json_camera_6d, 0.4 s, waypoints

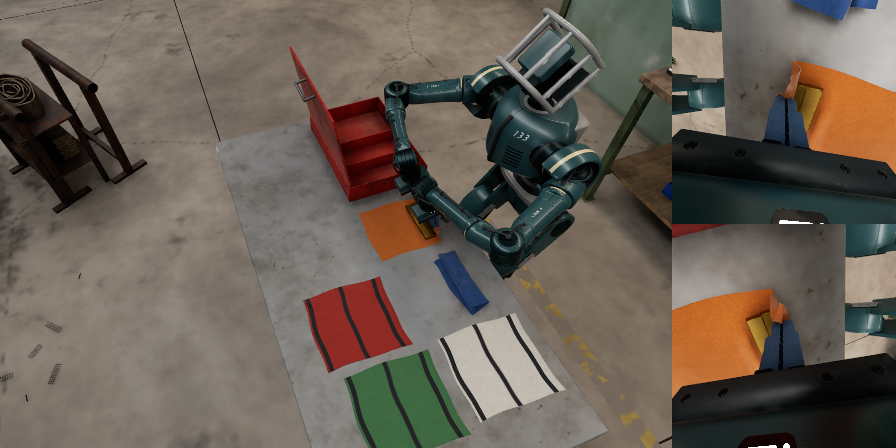R 287 -98 1681, 30 51 80, 89 -45 -5, 2. L 333 -3 1604, 31 51 81, -89 45 6, 1. Base. Camera 1319, -3 -62 -78
{"right": {"position": [0.287, -0.098, 1.681], "rotation": [-0.338, -0.732, 0.592, 0.891, -0.452, -0.050], "gripper": 0.002}, "left": {"position": [0.333, -0.003, 1.604], "rotation": [0.331, 0.738, -0.588, -0.892, 0.447, 0.058], "gripper": 0.001}, "base": [0.000, 0.000, 0.000]}

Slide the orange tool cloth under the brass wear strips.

{"right": {"position": [0.270, -0.090, 1.682], "rotation": [-0.339, -0.735, 0.588, 0.833, -0.524, -0.175], "gripper": 0.000}, "left": {"position": [0.318, 0.006, 1.605], "rotation": [0.333, 0.736, -0.589, -0.836, 0.519, 0.176], "gripper": 0.000}, "base": [0.000, 0.000, 0.000]}
